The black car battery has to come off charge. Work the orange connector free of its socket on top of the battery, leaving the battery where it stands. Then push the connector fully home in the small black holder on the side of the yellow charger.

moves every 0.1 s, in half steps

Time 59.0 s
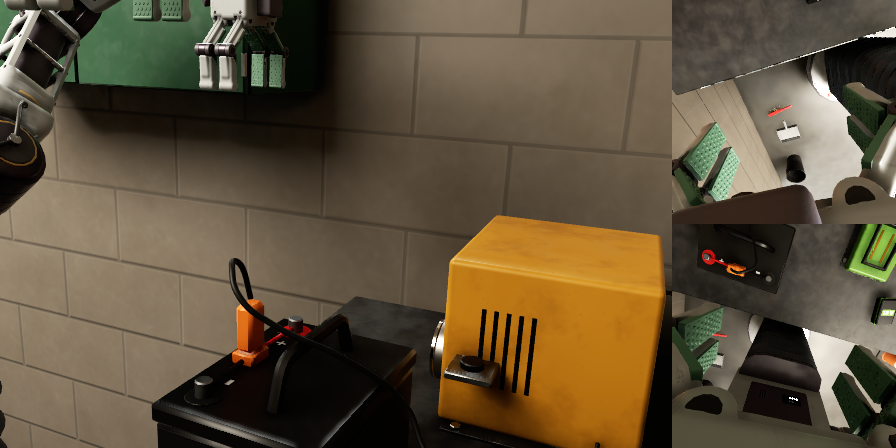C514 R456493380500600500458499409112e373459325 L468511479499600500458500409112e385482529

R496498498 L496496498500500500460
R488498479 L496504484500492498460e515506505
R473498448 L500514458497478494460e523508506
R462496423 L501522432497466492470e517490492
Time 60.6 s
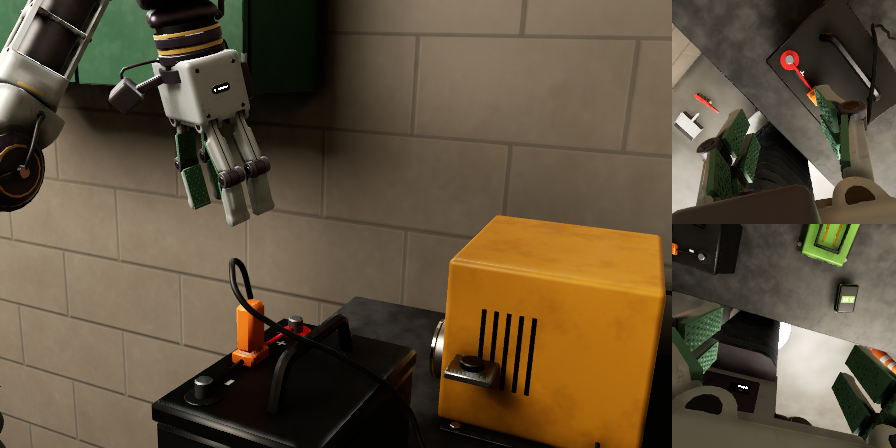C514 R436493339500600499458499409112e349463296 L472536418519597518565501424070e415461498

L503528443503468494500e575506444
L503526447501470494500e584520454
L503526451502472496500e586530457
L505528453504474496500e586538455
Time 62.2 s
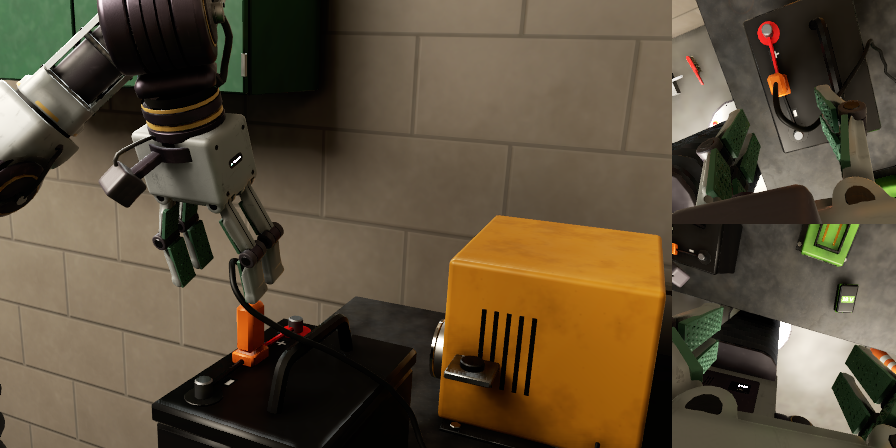C514 R436493338499600499458499409112e349463296 L475548398515594531589500455070e448475478

hold
hold
L503512514e519522510
L509526525500498500500e528538523
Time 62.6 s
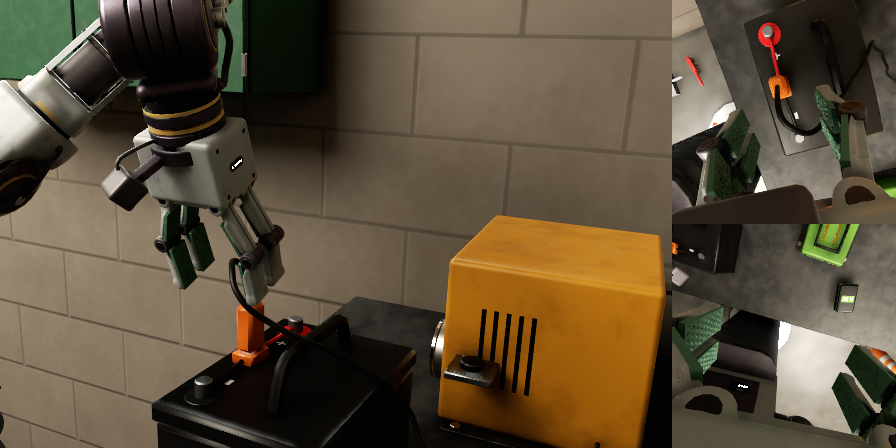C514 R436492338500600500458499409112e349463296 L476550400515594531589500455070e449476479

L513538531e525536526
L513544531500498500472e516528521
L509544525500498500500
L504540518
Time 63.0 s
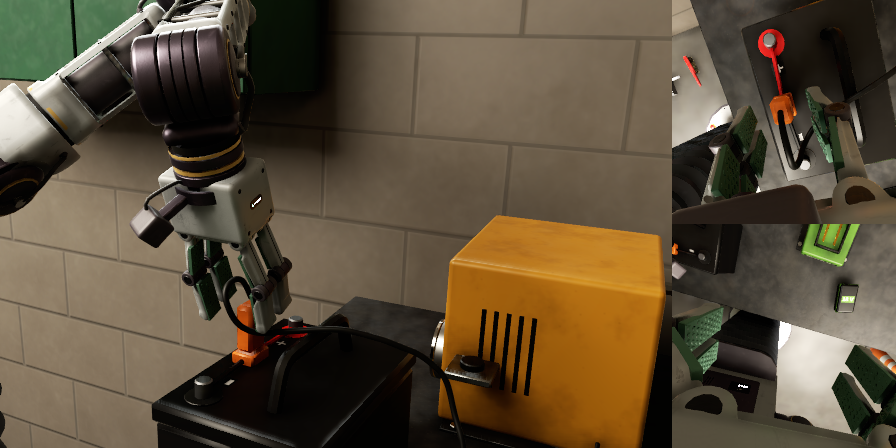C514 R436493339499600499458499409112e349463296 L478559406515594531590500457044e453483484

L501532512
L501524510
L501514506
hold
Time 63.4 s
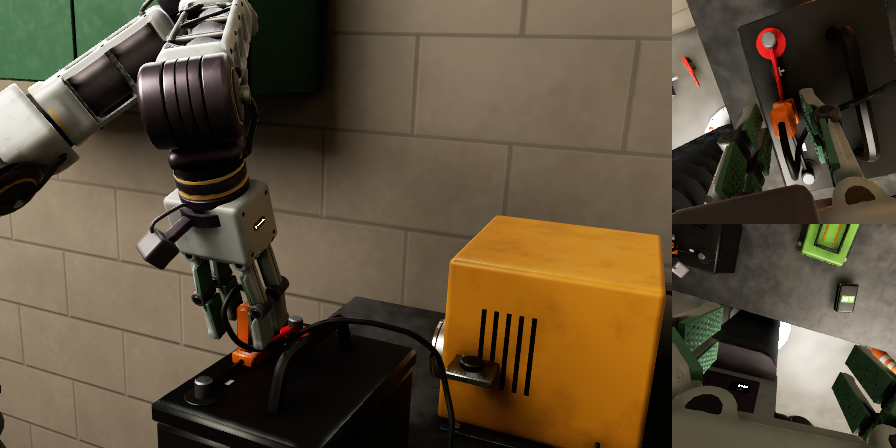C514 R436492339500600499458499409112e349463296 L479563407515594531590500457041e454484485

hold
L498500502500500500460
L498498502500500500460
L498498502500500500460
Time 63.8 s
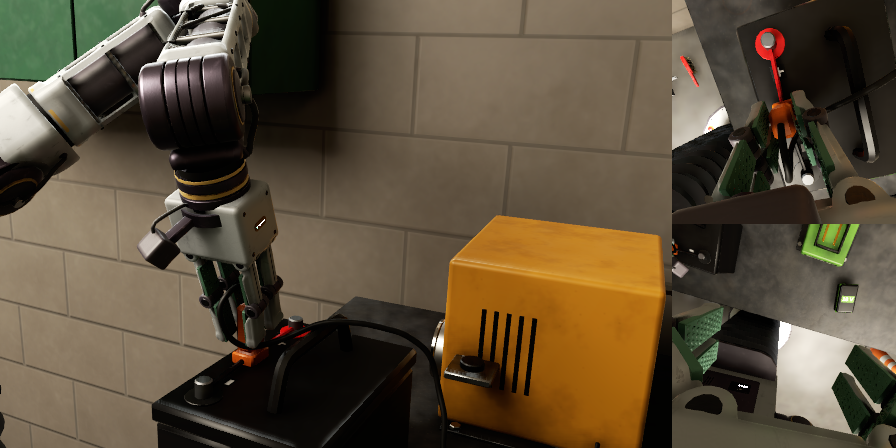C514 R436493339500600499458499409112e349463296 L479563407515594530590500456020e454484485

hold
L498500502
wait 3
L498494502
L498486502
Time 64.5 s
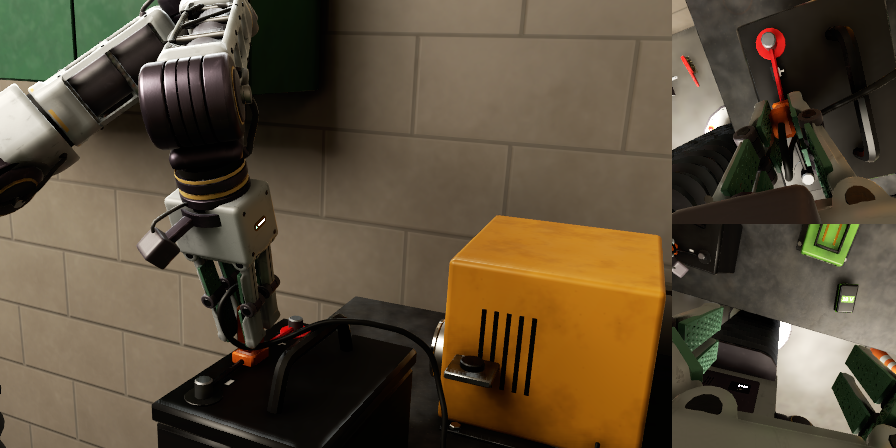C514 R436493339500600499458499409112e349463296 L479563407515594530590500456019e454484486

L498478502
L498468502
L498454502
L496458500
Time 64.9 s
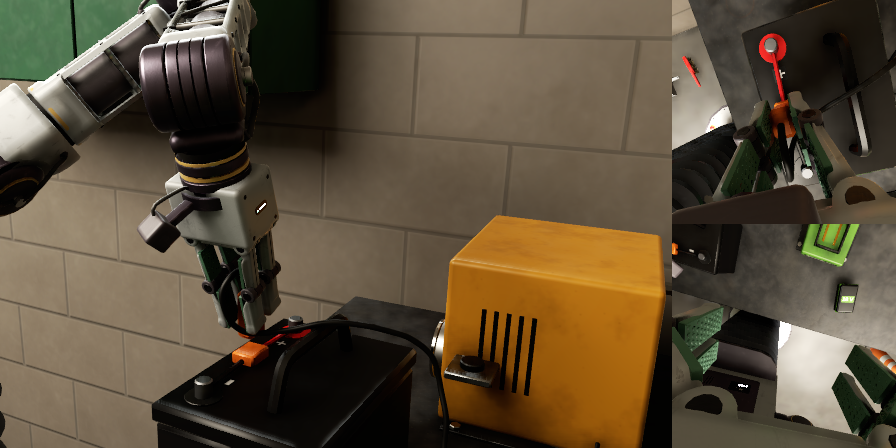C514 R436492339500600499458499409112e349463296 L479559407515594530590500456019e452483486

L502450500e496494498
L511440505e494494503
L538448518e497500510
L568464534500498500500e501510514
